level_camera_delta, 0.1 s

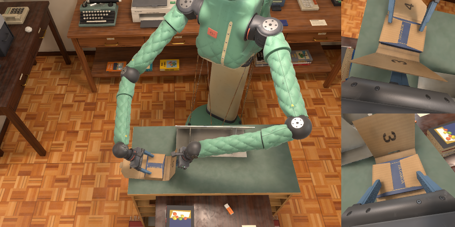R -167 1551 745, 71 70 -8, -11 0 -99, 96. L -21 1526 731, -49 87 4, 8 0 100, 0. Base. Camera 2451, -3 82 58, 100 3 0

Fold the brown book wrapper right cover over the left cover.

R500505501500500501500 L486494501500500501501 B500500500
